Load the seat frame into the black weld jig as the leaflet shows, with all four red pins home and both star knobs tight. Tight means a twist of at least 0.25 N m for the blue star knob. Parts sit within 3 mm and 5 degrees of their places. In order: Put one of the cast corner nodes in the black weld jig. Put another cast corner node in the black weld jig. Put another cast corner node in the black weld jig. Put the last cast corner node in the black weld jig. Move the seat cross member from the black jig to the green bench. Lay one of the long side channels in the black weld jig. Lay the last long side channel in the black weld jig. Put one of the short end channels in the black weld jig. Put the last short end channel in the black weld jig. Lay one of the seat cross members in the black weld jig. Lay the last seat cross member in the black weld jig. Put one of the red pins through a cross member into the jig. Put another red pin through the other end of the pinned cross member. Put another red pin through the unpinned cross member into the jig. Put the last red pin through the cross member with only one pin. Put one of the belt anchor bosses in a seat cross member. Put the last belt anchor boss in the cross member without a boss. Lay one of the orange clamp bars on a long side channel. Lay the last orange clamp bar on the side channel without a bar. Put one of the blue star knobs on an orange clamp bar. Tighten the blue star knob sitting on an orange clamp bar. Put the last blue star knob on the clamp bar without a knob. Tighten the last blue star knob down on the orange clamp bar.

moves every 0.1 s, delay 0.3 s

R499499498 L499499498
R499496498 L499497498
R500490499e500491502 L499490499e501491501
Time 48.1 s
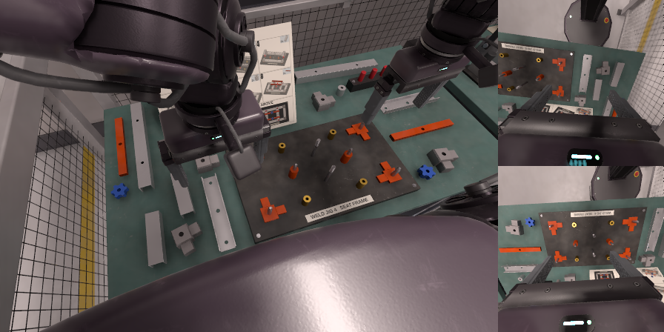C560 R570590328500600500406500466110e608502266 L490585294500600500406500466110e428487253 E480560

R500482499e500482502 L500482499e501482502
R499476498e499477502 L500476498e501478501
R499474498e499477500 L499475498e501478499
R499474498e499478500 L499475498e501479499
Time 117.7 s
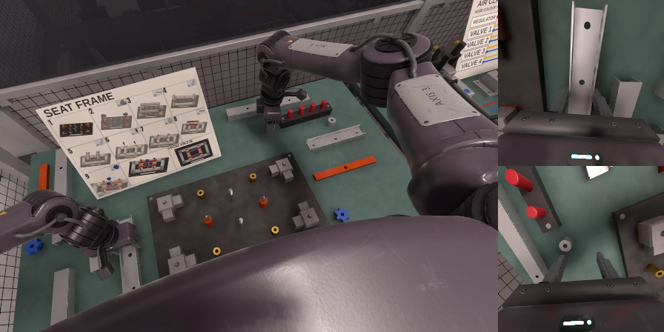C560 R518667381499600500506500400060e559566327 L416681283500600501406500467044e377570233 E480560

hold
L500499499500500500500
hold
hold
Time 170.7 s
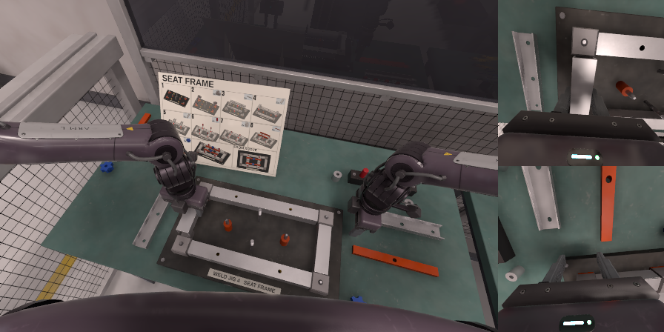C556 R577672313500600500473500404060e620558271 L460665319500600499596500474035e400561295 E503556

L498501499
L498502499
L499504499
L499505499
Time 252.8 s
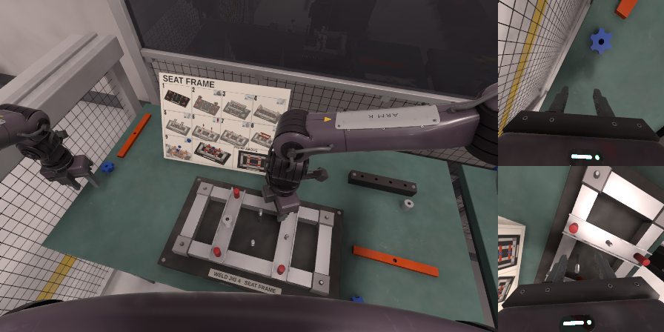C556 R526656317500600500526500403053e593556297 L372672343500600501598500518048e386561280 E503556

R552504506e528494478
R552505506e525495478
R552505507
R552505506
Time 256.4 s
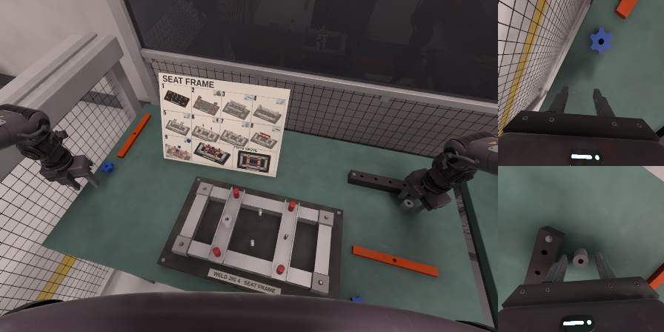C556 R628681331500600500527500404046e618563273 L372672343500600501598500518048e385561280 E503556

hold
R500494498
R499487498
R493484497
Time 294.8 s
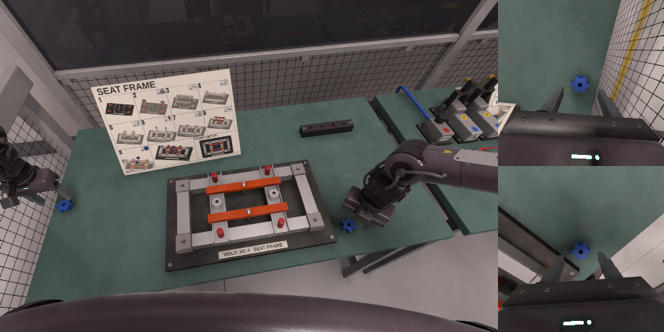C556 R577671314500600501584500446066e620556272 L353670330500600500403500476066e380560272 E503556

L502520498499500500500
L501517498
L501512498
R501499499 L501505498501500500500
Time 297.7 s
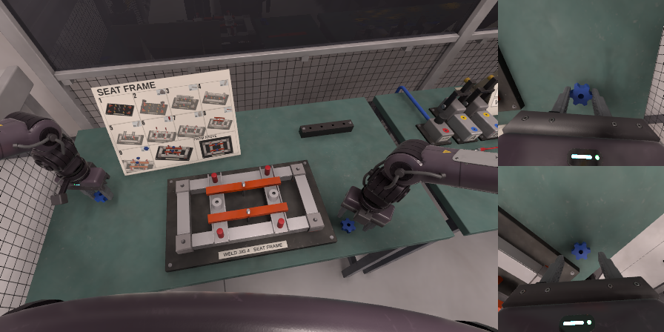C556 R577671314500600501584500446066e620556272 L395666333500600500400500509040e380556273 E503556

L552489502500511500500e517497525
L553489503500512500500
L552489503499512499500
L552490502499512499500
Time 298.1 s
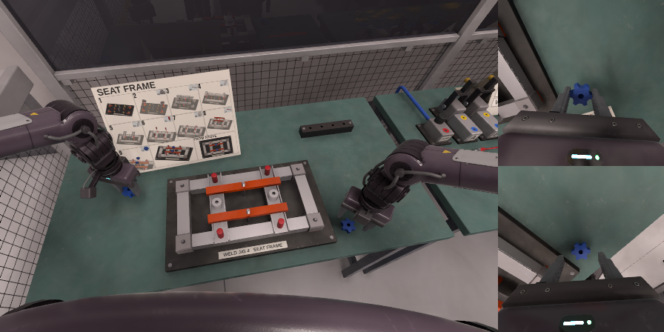C556 R577671314500600501584500446066e620556272 L418662334500600500403500526040e385555280 E503556

L552490501500512500500e528498528
L553490502501512500500e532497529
L552491503500511500500
L552491502500511499500
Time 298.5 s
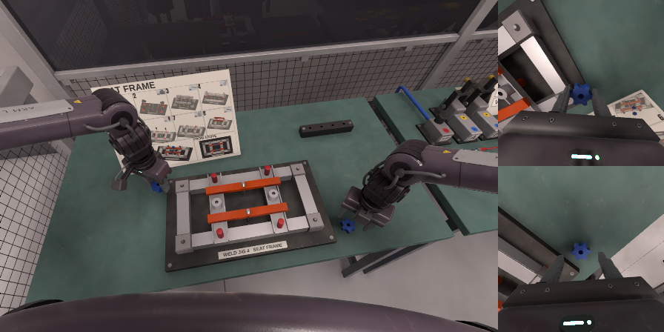C556 R577671313500600501584500446066e620556272 L444657336500600499411500545040e394555291 E503556

L552492502500512499500
L552493502500512500500
L552494502500512500500e545498520
L550496502501511500500e547498518
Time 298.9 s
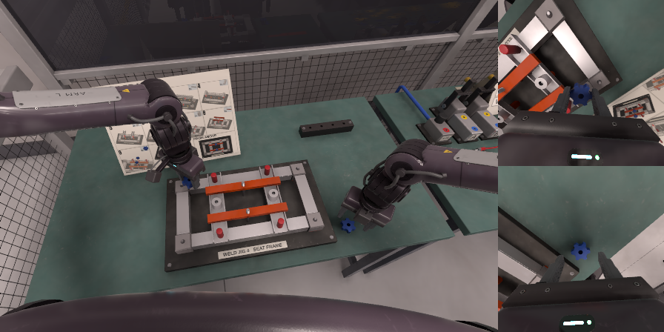C556 R576671313500600501584501446066e620556272 L464653337500600500419501559040e409554302 E503556

L544498502501510500500
L536501501500508499500
L524504501500506499500
L514506500
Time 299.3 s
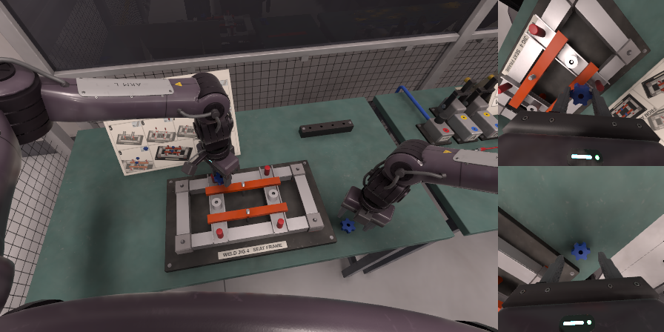C556 R576671313500600501584501446066e620556272 L486652338500600500430500572040e427554309 E503556

L505504499501502500500
hold
L499499499
hold
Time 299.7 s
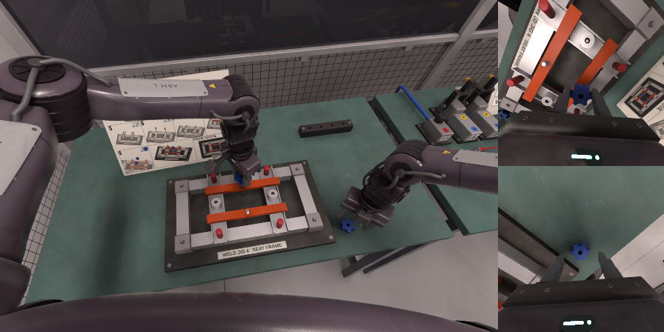C556 R576671313500600501584501446066e619556272 L496654339500600499436500577040e434556310 E503556

hold
hold
L498499499
L496500499
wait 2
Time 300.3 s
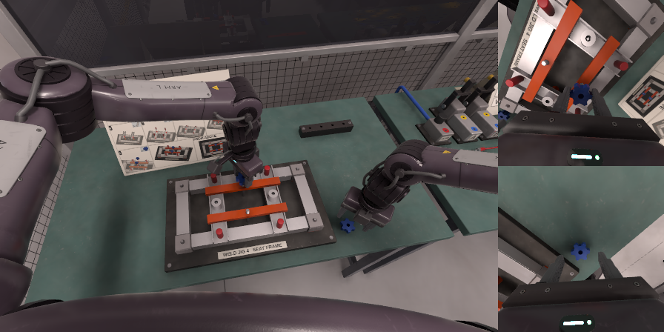C556 R576671313500600501584501446066e619556272 L496654339500600500437500577040e434556310 E503556

L499499499
hold
hold
L500500499
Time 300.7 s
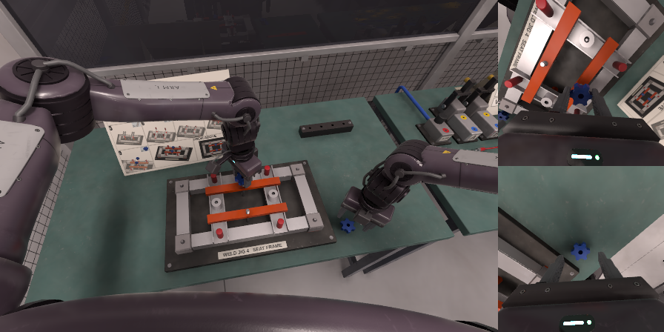C556 R576671313500600501584501446066e619556272 L496654339500600500437500577040e434556310 E503556

L500502499
L499503499
L499504499
L499504499
L499505499
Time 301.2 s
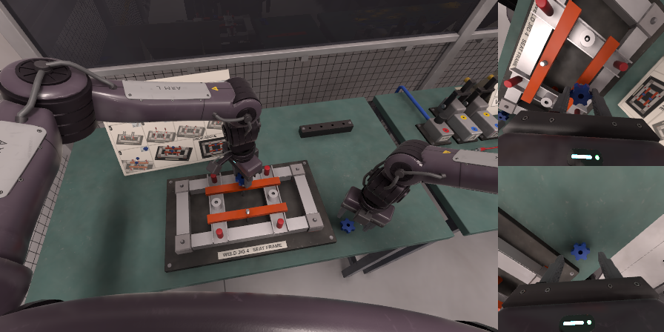C556 R576671313500600501584501446066e619556272 L496655339500600500437500577040e434557310 E503556

L499505499
L499505499
L499504499
L499504499
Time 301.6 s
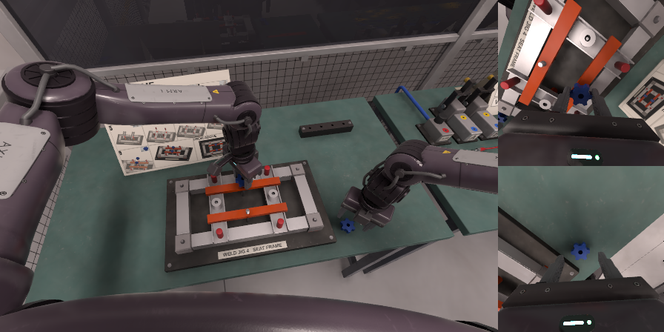C556 R576671313500600501584501446066e620556272 L496658339500600500437500577040e435558310 E503556

hold
hold
hold
L499502499500521499500
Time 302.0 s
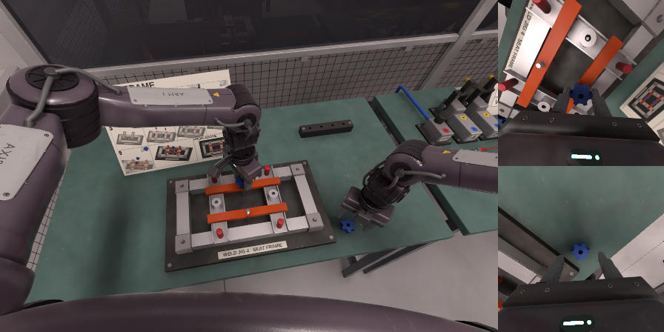C556 R576671314500600501584501446066e620556272 L496659340500600500437500577040e436559310 E503556

L499502499500543499500e506489502
L499502499500551499500
L500502499500552499500
L500502499500552500500e511486502
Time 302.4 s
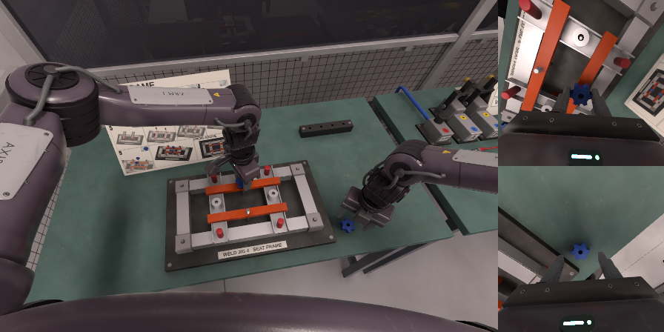C556 R576671314500600501584501446066e620556272 L496659340500600500473500596040e436556311 E503556

L500502499500553500500
L500502499500552499500
L499501499500552499500
L499501499500552500500
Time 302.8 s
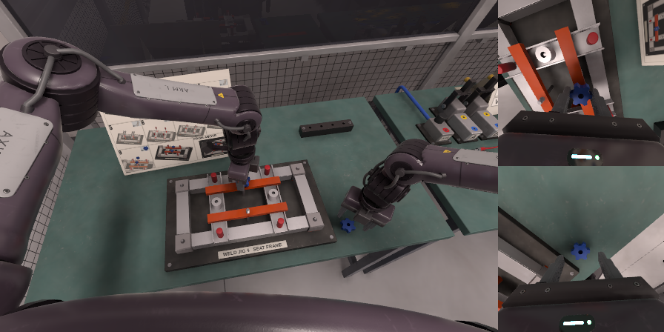C556 R576670314500600501584501446066e620556272 L496658340500600500548500588040e440549311 E503556

L499501498500552500500e506498500
L499501498500552500500e500503501
L499501498500552500500e503502500
L499501498500552500500e504502500
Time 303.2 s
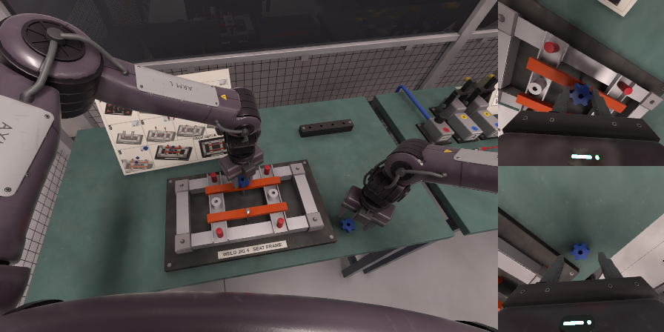C556 R576670314500600501584501446066e620556272 L496658340500600500593500538040e442545311 E503556

L499501498500552500500e503501500
L499501498500552499500e503501500
L499501498500552499500e501504500
L499501499500551500500e501503501
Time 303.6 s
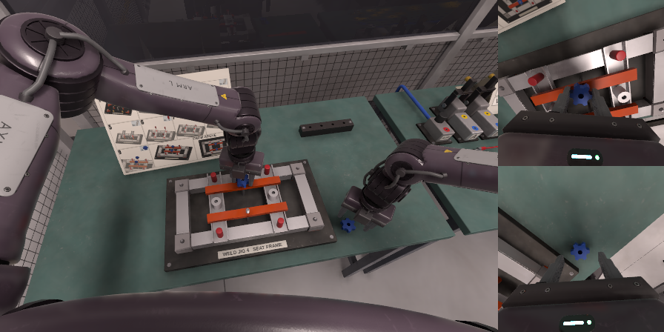C556 R576670314500600501584501446066e620556272 L496658339500600500588500452040e442544311 E503556

L499501499500551499500e501503501
L499501499500551499500e502501500
L498501499500552500500e501503500
L498501499500552500500e501504500
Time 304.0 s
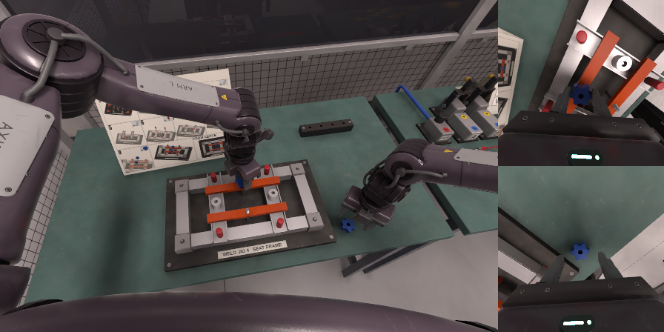C556 R576671314500600501584501446066e619556272 L496660339500600500538500407040e442546311 E503556

L498501499500551500500e500502501
L498501499500551500500
L498501499500548500513
L498501499500530500500
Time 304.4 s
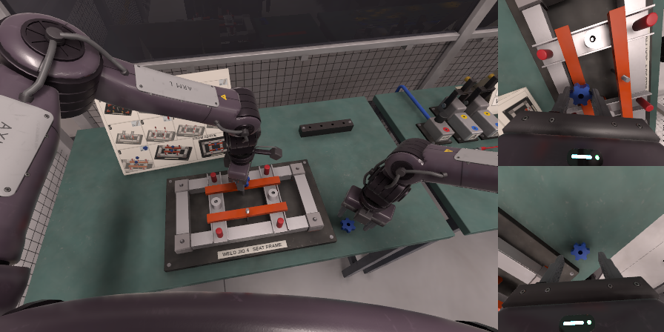C556 R576671314500600501584501446066e619557272 L496660339500600500453500412040e442546311 E503556

hold
L499500500
L499499499500496500500
L499498498500478500500
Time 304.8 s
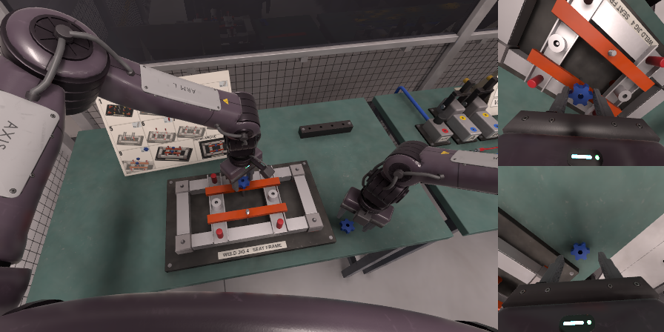C556 R576672313500600501584501446066e619557272 L496660339500600500424500435053e444543310 E503556

L499498499500458500500
L499499499500449500500
L499500499500447500500
L499500499500447500500
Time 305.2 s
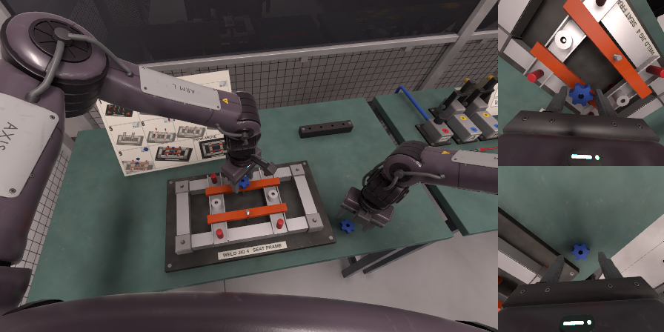C556 R576672313500600501584501446066e619557272 L496660339500600499459500409053e442546311 E503556

L499500499500447500500
L499499498500447500500
L499499498500448500500
L499499499500447500500
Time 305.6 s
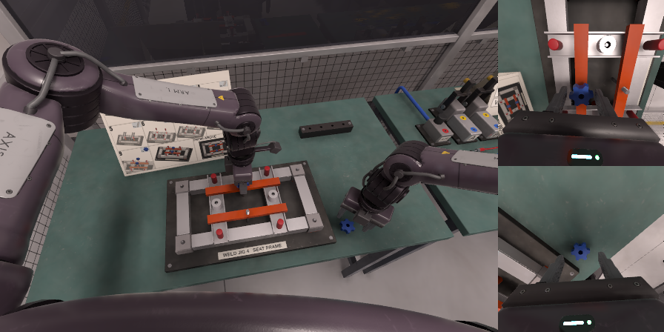C556 R576672313500600501584501446066e619557272 L496660339500600499528499404053e438553311 E503556

L498500499500447501500
L499500499500447501500
L499500499500447500500
L499499499500448500500e499511499
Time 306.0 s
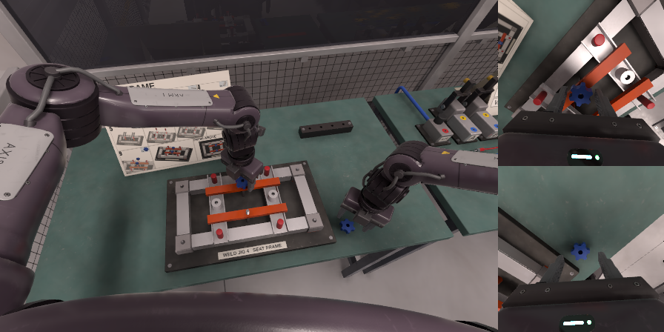C556 R576672313500600501584501446066e619557272 L496660339500600499588499453053e435560310 E503556

L499499499500447500500
L499499498500447500500e500506499
L499499498500447500500e503502500
L499499499500447501500e503499500
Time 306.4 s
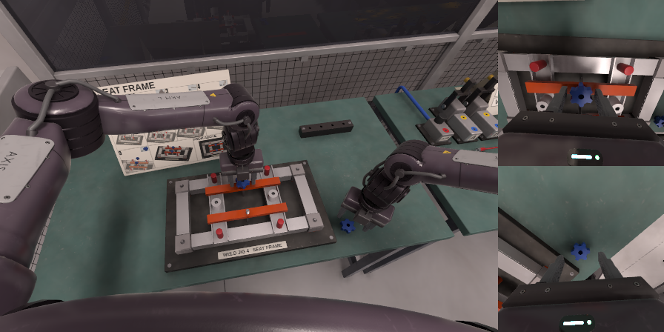C556 R576671313500600501584501446066e620556272 L496659339500600500595500531053e433564309 E503556

L499500499500447500500e502502500
L499500499500448500500e502501500
L499500499500447500500e503502500
L499499499500447500500e504498501
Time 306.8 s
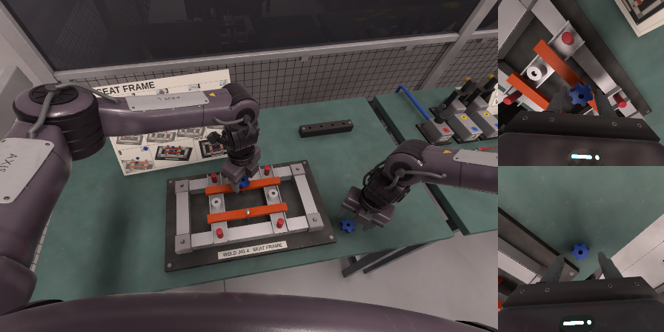C556 R576671313500600501584501446066e620556272 L496659339500600500534500594053e433565309 E503556

L499499498499447500500
L499499498500447500500e504501501
L498500498500447500500e503500501
L499499499500448500500e503498501
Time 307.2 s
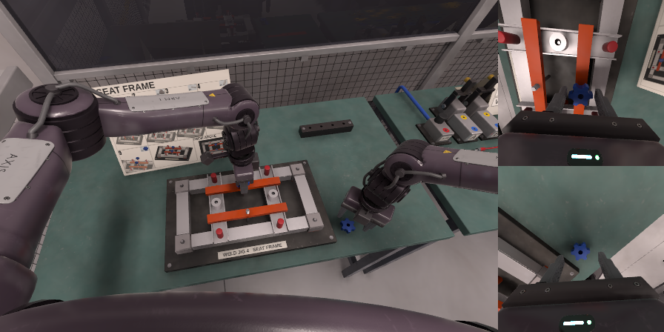C556 R576671313500600501584501446066e619556272 L496659339500600500465500594053e433566309 E503556

L499500499500451500500
L499499499500469500500
hold
hold
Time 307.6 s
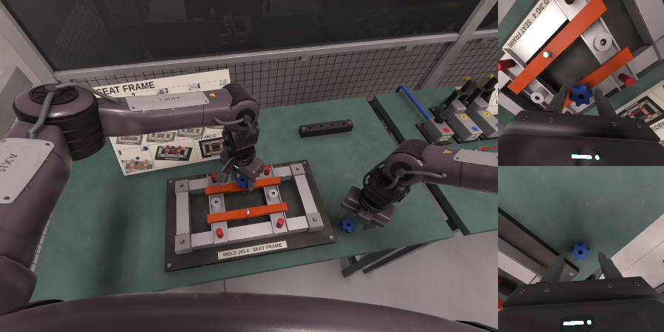C556 R576671313500600501584501446066e620556272 L496659339500600500407500536053e433566309 E503556

L499499499500500500460
L499499499500500500460
L499499499500500500460
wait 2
L499499499500500499460
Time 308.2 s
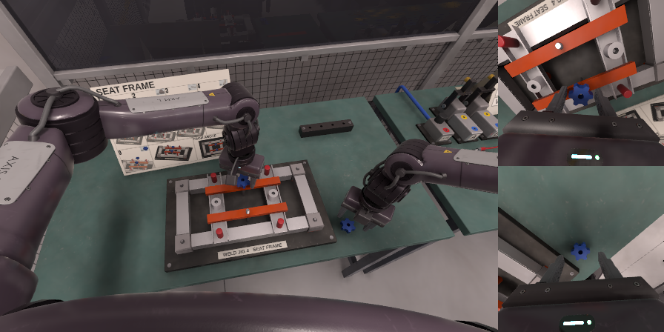C556 R576671313500600501584501446066e620556272 L496659339500600500405500533053e433566309 E503556

L499499499500500499490
L499499499500500500490
L499499499500500499490
hold
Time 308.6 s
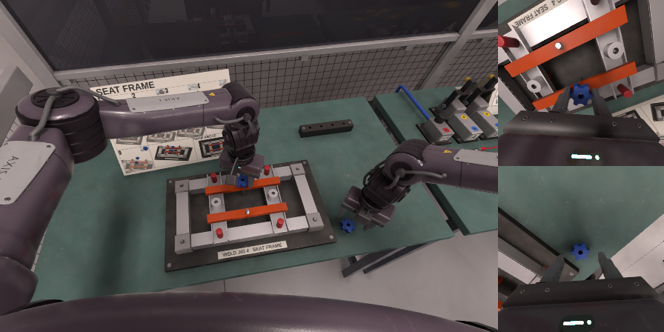C556 R576671313500600501584501446066e619556272 L496659339500600499405500533040e433567309 E503556

hold
hold
hold
hold
L499499499500522500500e505493502
